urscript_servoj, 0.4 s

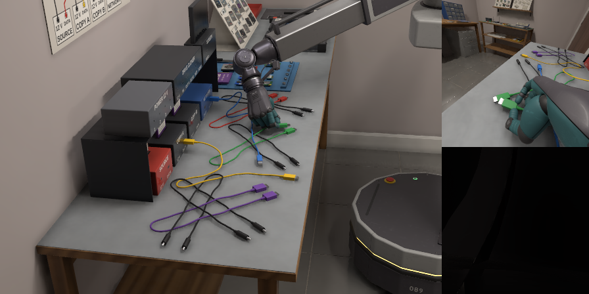R joints -44 74 285 44 -82 -61, 439 583 6, -46 -17 -87, -28 96 -4, 0, tips 19 36 105, 19 61 104, 7 32 72, -8 28 65, -17 31 57. Torso joints 696. Base. Camera -89 2113 777, 38 -80 -46, -91 -41 -4
servoj([-0.7738, 1.2832, 0.285, 0.7676, -1.4392, -1.0692])
rq_move(255)
set_thumb([0.019, 0.036, 0.105])
set_index([0.019, 0.061, 0.104])
set_middle([0.007, 0.032, 0.072])
set_ring([-0.008, 0.028, 0.065])
set_little([-0.017, 0.031, 0.057])
set_torso([0.696])
set_base([0.000, 0.000, 0.0000])

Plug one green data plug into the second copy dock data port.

servoj([-0.7630, 1.2969, 0.253, 0.7915, -1.3137, -0.9242])
set_thumb([0.019, 0.045, 0.099])
set_index([0.020, 0.052, 0.100])
set_middle([0.007, 0.032, 0.070])
set_ring([-0.008, 0.028, 0.063])
set_little([-0.017, 0.031, 0.056])
